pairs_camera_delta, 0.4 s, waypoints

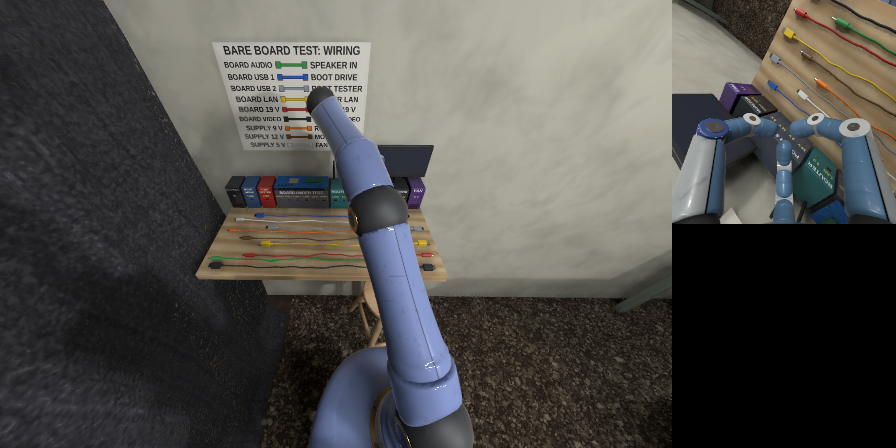R 104 -135 681, 54 58 60, -84 42 35, 17, tips 0 -17 133, 14 8 132, -14 9 132. Base. Head 0 44. Camera 555, 0 -72 -69

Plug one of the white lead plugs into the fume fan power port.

position x=+0 y=+71 z=+67 grip=+1 thumb thumb_x=+0 thumb_y=+0 thumb_z=+0 index index_x=+0 index_y=+0 index_z=+0 middle middle_x=+0 middle_y=+0 middle_z=+0
